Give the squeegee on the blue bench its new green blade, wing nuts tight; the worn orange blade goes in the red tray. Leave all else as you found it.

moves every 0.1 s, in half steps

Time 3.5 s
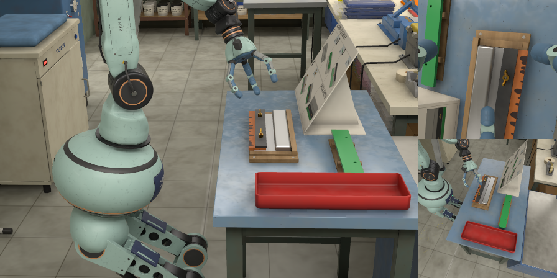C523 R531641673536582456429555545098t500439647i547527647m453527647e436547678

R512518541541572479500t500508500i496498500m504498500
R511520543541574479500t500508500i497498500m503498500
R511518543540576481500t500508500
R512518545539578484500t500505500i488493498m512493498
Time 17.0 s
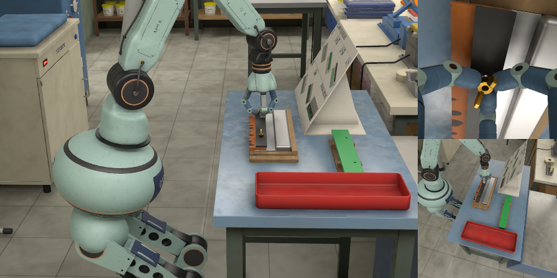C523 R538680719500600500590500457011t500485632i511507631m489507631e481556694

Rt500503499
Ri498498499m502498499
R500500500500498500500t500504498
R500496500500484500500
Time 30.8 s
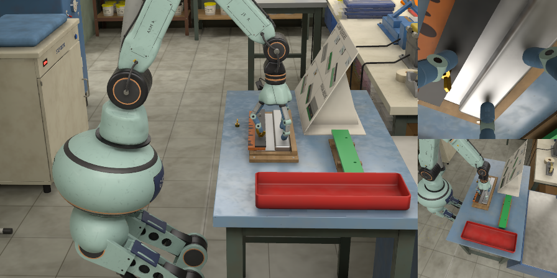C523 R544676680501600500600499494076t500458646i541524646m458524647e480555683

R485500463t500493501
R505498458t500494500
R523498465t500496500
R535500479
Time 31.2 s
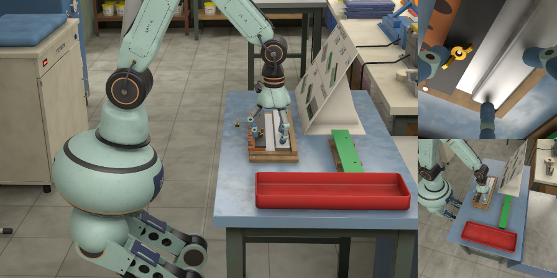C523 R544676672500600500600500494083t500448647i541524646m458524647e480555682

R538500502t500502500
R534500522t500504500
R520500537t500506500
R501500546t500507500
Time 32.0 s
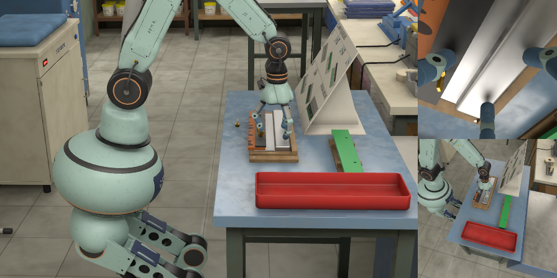C523 R545676680501600500600499494077t500456647i541524646m458524647e480555684

R476500467t500495500
R491500458t500495500
R513500461t500496500
R529500471
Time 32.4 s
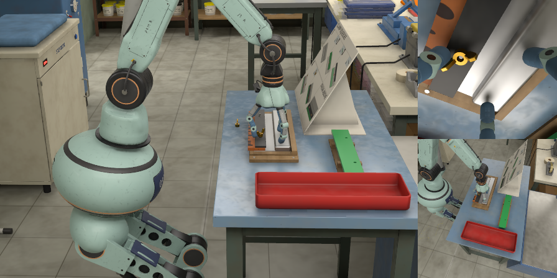C523 R543676673500600500600500494082t500449647i541524646m458524647e479555682

R540498490
R540498510t500503500
R527500529t500505500
R512500541t500507500
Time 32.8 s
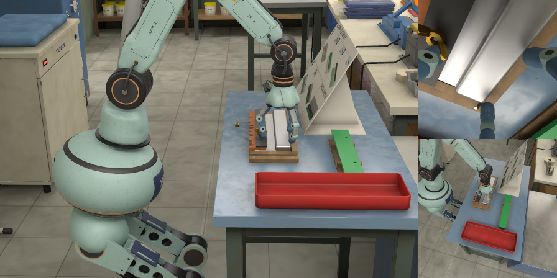C523 R550676673500600500600500495082t500449647i541524646m458524647e484557682

R492500545
R477500540
R464500517
R460502494t500498500
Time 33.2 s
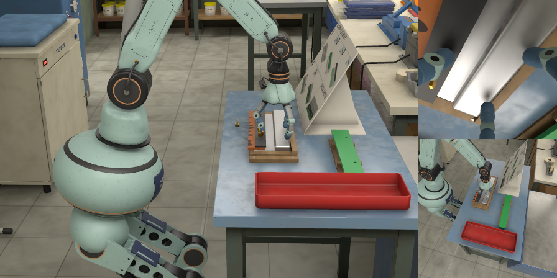C523 R546676681500600500600500495079t500454647i541524646m458524647e481556684

R470500479t500498500
R484500470
R498500472
R503500479
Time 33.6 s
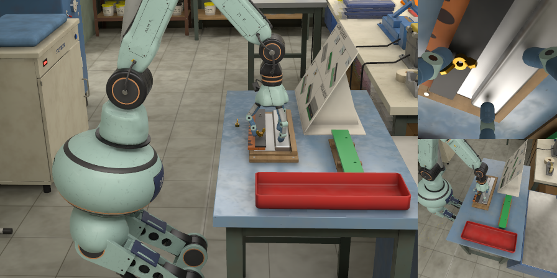C523 R542676675501600500600499494080t500452647i541524646m458524647e478554682

R501500497
R495500513
R494500520
R496500520
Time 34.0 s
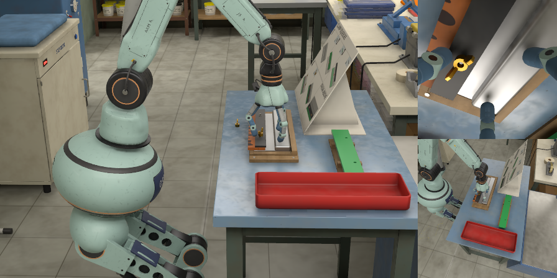C523 R542676677501600500600499494080t500452647i541524646m458524647e478554683

R500500513
R500500504
hold
hold
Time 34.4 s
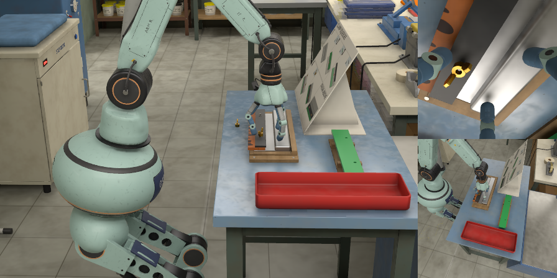C523 R542676678500600500600500494080t500452647i541524646m458524647e478554683

R499500498500506500500t500505498i495497498m505497498
R496500495500514500500t500511492i490494491m510494491
R493500494500518500500t500512490i490494490m510494490
R493502494500518500500t500512489i489493489m511494489
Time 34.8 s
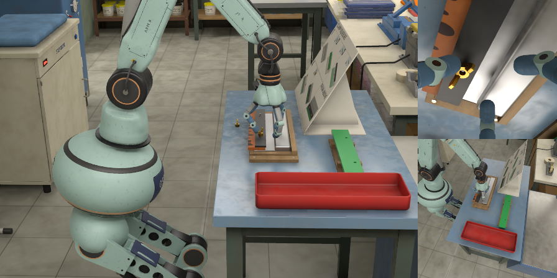C523 R541676677500600500599500484056t500464638i531518638m469518638e477554683

R491504495500518500500t500510493i490494493m510494493
R491504495500516500500i492495496m509495496
R492506497500516500500i497498499m502499499
R490506498500516500500t500502500i498498500m503498500
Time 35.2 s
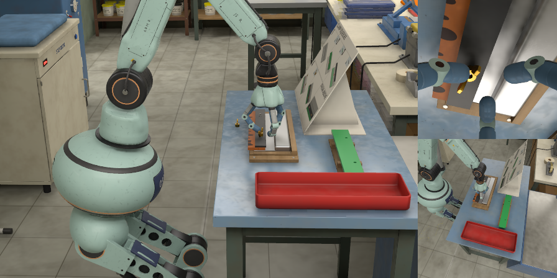C523 R539677677500600500596500472038t500473633i523513633m477513633e477554683

R490508498500518500500t500503500m502499500
R490508498500516500500t500498502i492495496m509495496
R491508500500510500500t500501501i499500500m501499500
R491510500
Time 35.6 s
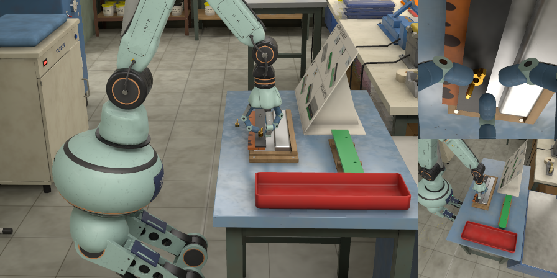C523 R537678676500600500593500462028t500477630i519511631m481511632e476553683

R489510501
R488510499t500497504m498501500
R491510500
Rt500499501
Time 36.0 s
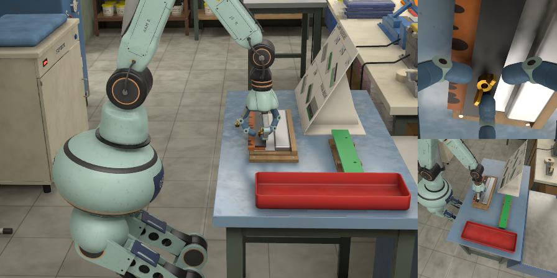C523 R535680676500600500593500463033t500475633i521512633m479512632e476553683

R498500501t500500499
hold
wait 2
Rt500512500i490494500m510494500
hold
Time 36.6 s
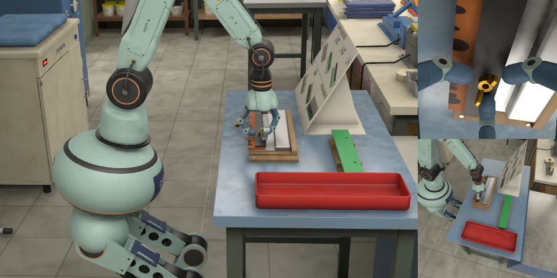C523 R535680677500600500593500463029t500478633i519511633m480511633e476553683

Rt500508500i493496500m507496500
Rt500500499i497498498m503499498
Rt500500498i497498497m503499497
Rt500501498i498498497m502498497
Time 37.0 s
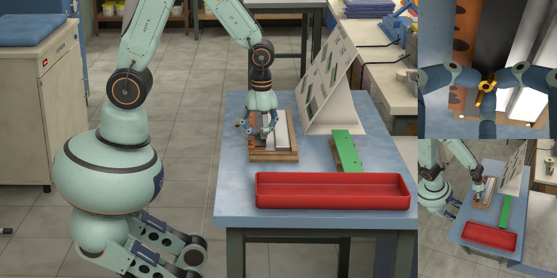C523 R535680677500600500593500463014t500484632i512507632m488508631e476553683

Rt500504499i497498499m502498499
Rt500503499i498498499
Rm501498500
Rt500503499
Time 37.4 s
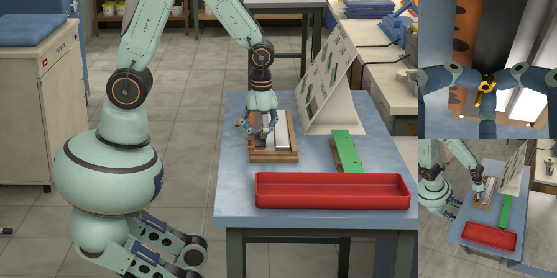C523 R535680677500600500593500463012t500485632i511507632m489507631e476553683

Rt500504498i498497499
R500500500500492500500m502497499
R500496500500476500500
R500490500500466500500
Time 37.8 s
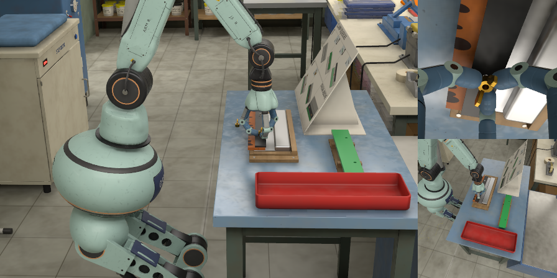C523 R535679677500600500596500471011t500485632i511507632m489507632e475553683

R501484502500464500500
R490482502500470500500
R472480502500480500500
R448484502500488500500
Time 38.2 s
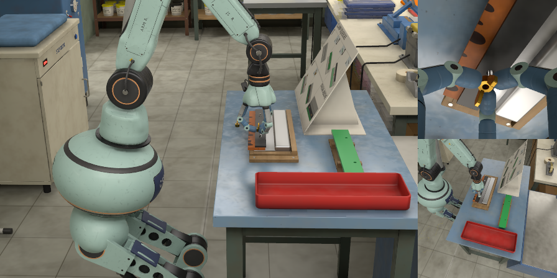C523 R532676677501600500600499492011t500485632i511507632m489506632e471551683

R425494504
R427518503
R450546501
R474558501i499497498m500497499
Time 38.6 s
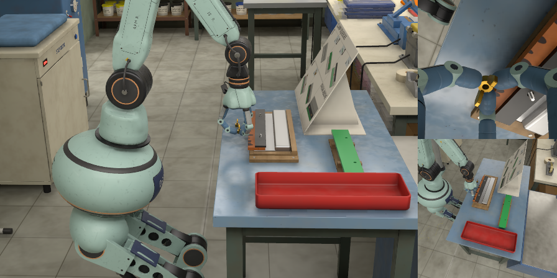C523 R518679678501600500600499494011t500485632i511507632m489506632e463549684

R492548502
R498530501
R500514500
hold
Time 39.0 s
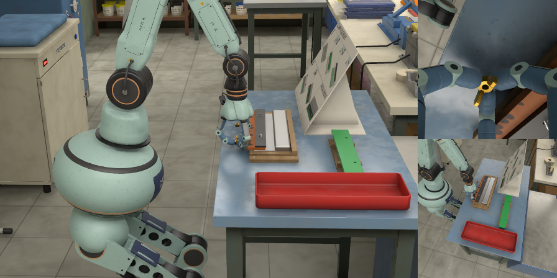C523 R517687678500600500600500494011t500485632i511507631m488506632e470551683

hold
hold
R500504500499498503500
R500510500496496506500
R500514500496496506500
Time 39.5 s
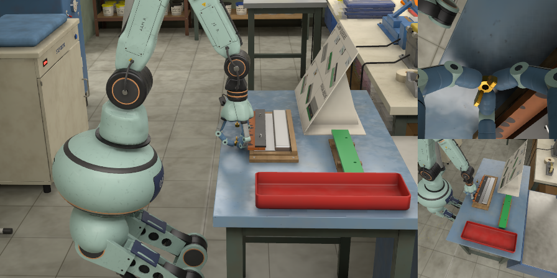C523 R517688678498600499600502495011t500485632i511507631m488506632e472552683

R502514499496496506500
hold
hold
R500502500i500497500
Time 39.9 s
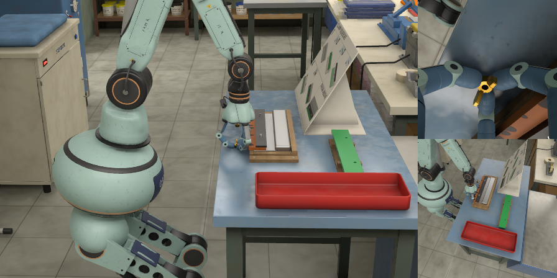C523 R517689678496600497600504497011t500485632i511507631m488505632e474553683

hold
Rt500503498i500498500m501499499
Rt500501499i500499500m500499500
Rt500499500i501501500m499501500
Rt500497500i503502500m497502500
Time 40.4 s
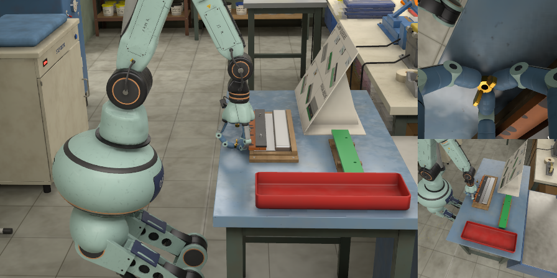C523 R517689678496600497600504497012t500484632i511507631m488506632e474553683

Rt500495500i505503500m495503500
Rt500483502i517509501m483510501
Rt500476506i524513506m477514506
Rt500476506i525513507m477515506
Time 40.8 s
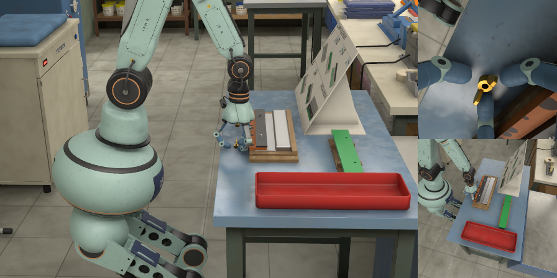C523 R517689678496600497600504497038t500471633i522512631m476511632e474552683

Rt500482505i521512507m481515506
Rt500488503i517511506m485513504
Rt500493501i515510505m488512503
Rt500498499i514509505m490512503
